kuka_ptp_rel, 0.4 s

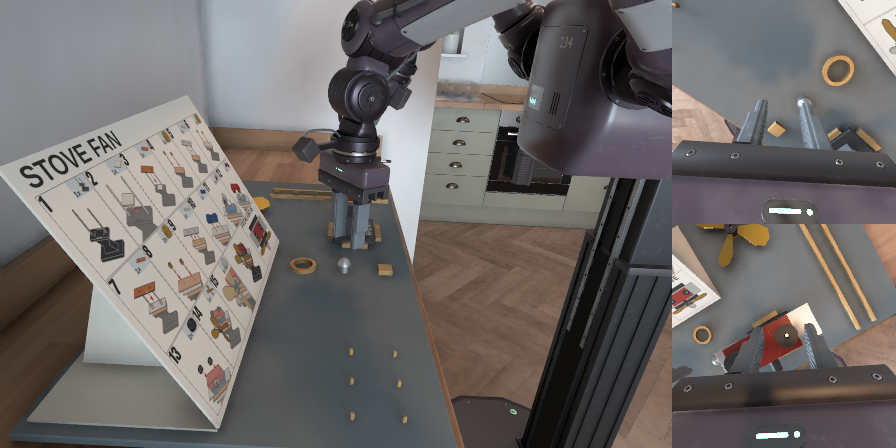R joints 138 6 -116 112 -71 18 35, 456 -32 210, 37 -19 -91, -44 -90 1, 44. L joints 119 38 -125 106 -68 17 11, 476 191 100, 1 0 -100, 59 -81 1, 36. Torso joints 776. Base. Camera 499 788 381, -1 -91 -40, -100 -2 5

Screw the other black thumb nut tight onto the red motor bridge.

R: PTP_REL {A1 2.71, A2 13.24, A3 -4.39, A4 5.65, A5 14.64, A6 0.73, A7 -41.62}
L: PTP_REL {A1 -0.14, A2 0.13, A3 -0.15, A4 -0.15, A5 0.15, A6 -0.07, A7 -0.26}
SET_torso({t1 0.9})
